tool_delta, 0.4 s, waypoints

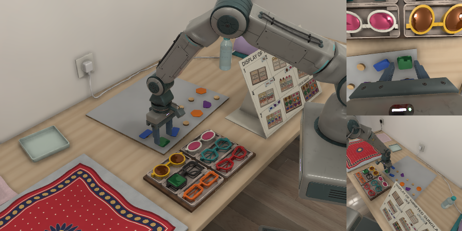R -55 896 1098, 0 100 0, -63 0 -77, 54. Base. Camera 1719, -1 59 81, 100 2 0

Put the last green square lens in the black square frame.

R497503516500500497500 B500500500
